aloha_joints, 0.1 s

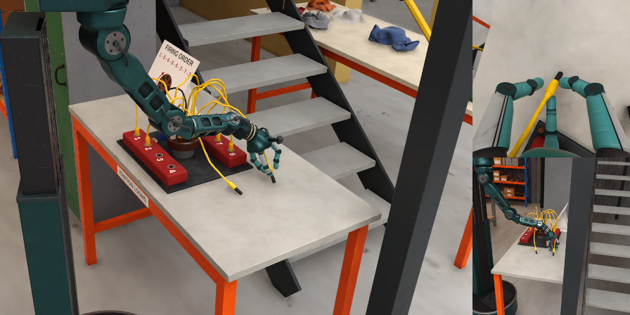R joints -28 28 50 -48 -25 -139, 625 205 906, 41 -11 -91, -88 -31 -36, 30, tips 0 -23 153, 20 12 153, -20 12 153. Torso joints 826. Base. Camera 99 -1481 1952, 20 84 -50, 98 -20 6
[-0.493, 0.491, 0.878, -0.838, -0.444, -2.434, 0.20, 0.000, -0.023, 0.153, 0.020, 0.012, 0.153, -0.020, 0.012, 0.153, 0.826, 0.000, 0.000, 0.000]

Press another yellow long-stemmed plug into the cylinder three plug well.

[-0.494, 0.489, 0.883, -0.835, -0.446, -2.436, 0.14, 0.000, -0.018, 0.153, 0.016, 0.009, 0.153, -0.015, 0.009, 0.153, 0.826, 0.000, 0.000, 0.000]
